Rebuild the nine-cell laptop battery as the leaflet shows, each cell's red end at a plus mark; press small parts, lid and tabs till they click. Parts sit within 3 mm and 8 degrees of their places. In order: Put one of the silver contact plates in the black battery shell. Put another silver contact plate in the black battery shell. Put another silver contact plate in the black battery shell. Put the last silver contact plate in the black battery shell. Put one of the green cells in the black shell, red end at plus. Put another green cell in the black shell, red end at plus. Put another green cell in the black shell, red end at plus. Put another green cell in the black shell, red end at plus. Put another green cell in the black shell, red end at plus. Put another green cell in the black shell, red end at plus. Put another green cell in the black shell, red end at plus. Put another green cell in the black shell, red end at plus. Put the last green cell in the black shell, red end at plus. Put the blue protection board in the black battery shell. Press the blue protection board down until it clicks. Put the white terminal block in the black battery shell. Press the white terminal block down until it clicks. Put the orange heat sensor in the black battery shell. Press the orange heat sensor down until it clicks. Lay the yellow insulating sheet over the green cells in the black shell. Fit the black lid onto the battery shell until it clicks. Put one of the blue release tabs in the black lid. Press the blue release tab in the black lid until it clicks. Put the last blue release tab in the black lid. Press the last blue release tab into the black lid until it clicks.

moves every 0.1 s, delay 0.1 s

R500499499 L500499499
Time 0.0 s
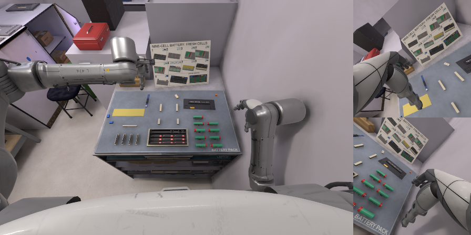C557 R578633336500600500495500600104t509490633i525612635m507613635r489613631e579642249 L461613381500600500505500400104t509510633i525388635m507387635r489387631e383557312

hold
Lr499511501
Lr499545493
Li501500500r500564468
Lr501555443
Lr502526449
hold
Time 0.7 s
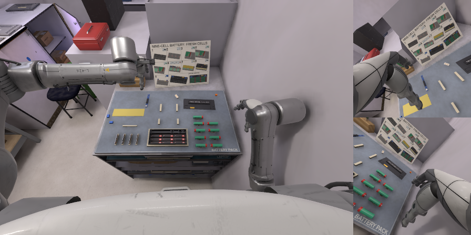C557 R578633336500600500495500600104t509490633i525612635m507613635r489613631e579642249 L461613381500600500505500400104t509510633i526388635m507387635r488451601e383557312

Lr500500492
Lr500500497
hold
Rr500489501
Rr499455493
Ri501500500r499436468
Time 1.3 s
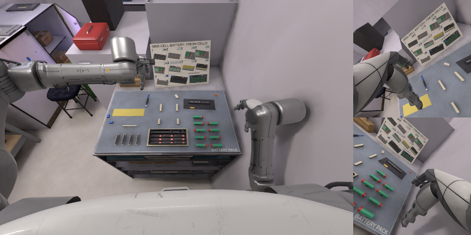C557 R578633336500600500495500600104t509490633i525612635m507613635r489611632e579642249 L461613381500600500505500400104t509510633i526388635m507387635r489456571e383557312

Rr500445443
Rr501474448
hold
hold
Lt500498501i500501500
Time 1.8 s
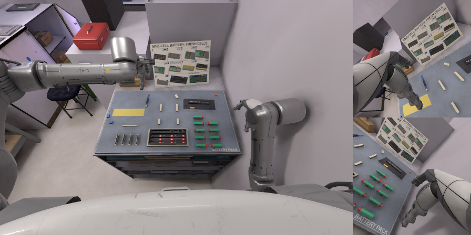C557 R578633336500600500495500600104t509490633i526612635m507613635r489543573e579642249 L461613381500600500505500400104t509510633i526388635m507387635r489457571e383557312

L500500498t501494501i500504501m500504500
L500501498t501491501i500508501m500507500
Lt502490500i500510500m500510500
Lt501493500i500511500m500511500
Li500509499m500511500
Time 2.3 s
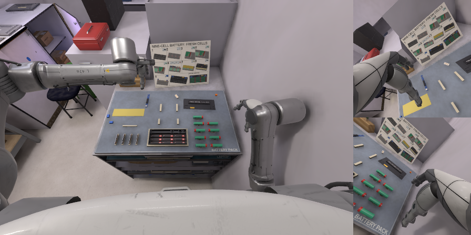C557 R578633336500600500495500600104t509490633i526612635m507613635r489543572e579642249 L461613381500600500505500400090t510502635i526396636m506394635r489457571e383557312

Lt500498499i500509500m500511500
Lt501494500i500510500m500511500
Lt501491500i500511500m500511500
Lt502490500i500511500m500511500
L500498498t502491500i500511500m500511500
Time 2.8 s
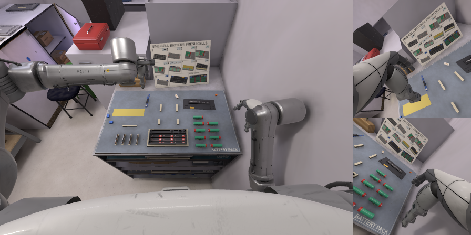C557 R578633336500600500495500600104t509490633i526612635m507613635r489543572e579642249 L461613381500600500505500400065t511493634i526412636m506411635r489457571e383557312

Lt502490500i500511500m500511500
Lt502490500i500511500m500511500
Lt502490500i500511500m500512500
Lt502490500i500505500m500507500
Lt502489500i500506500m500505500
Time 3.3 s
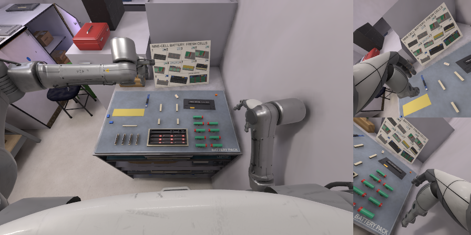C557 R578633336500600500495500600104t509490633i526612635m507613635r489543572e579642249 L461613381500600500505500400033t514478634i526429636m506429635r489457571e383557312

Lt502489500i500504500m500503500 B501506500
Lt500497499i500504499m500503499 B502516499
Lt501486495i498510497m500509496r500500498 B503528497
Lt500499500i500501500m500501500r501500500 B504539497
Lt500499501i500498501 B506548496
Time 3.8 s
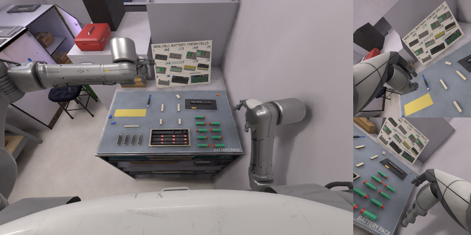C557 R577634336499600500495500600104t509490633i526612635m507613635r489543572e576642249 L460613381499600500505500400013t516466633i525437635m506436634r489456571e380557312

Lr500500501 B507556496
Lt500495499i500502499m500503499 B508561495
Lt500499500i500499500m500499500 B508564495
Li500499500 B508565495
B507565495
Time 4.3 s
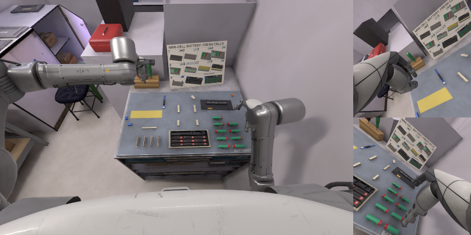C557 R578633336500600500495500600104t509490633i526612635m507613635r489543572e579642249 L461613381500600500505500400008t517461633i525437635m506438634r489457571e383557312

B507562495
B507556496
B506548497
B505539497
B503529497
